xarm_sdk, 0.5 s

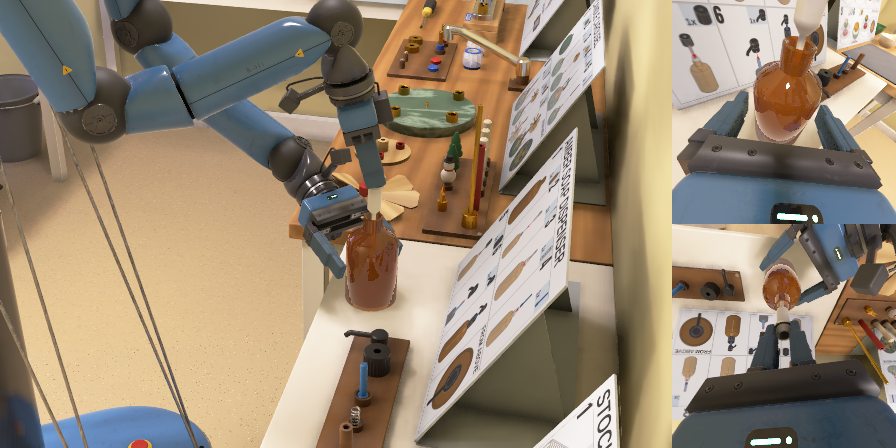R 547 -27 216, 25 4 -97, -16 99 0, 20. L 540 -16 69, 62 -71 -34, -75 -66 0, 94. Base. Camera 627 -1214 831, -10 86 -51, 99 12 1
right.set_servo_cartesian([546.8, -26.6, 215.6, 179.9, 15.0, -170.6])
right.set_gripper_position(178)
left.set_servo_cartesian([540.4, -16.4, 69.1, 179.9, -70.2, -48.7])
left.set_gripper_position(850)
base.move(0.0, 0.0, 0.0)

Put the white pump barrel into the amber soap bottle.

right.set_servo_cartesian([545.6, -26.7, 170.1, 179.9, 15.1, -170.6])
right.set_gripper_position(136)
left.set_servo_cartesian([552.1, -30.0, 62.3, 180.0, -70.1, -48.8])
base.move(-0.1, 0.1, 0.0)
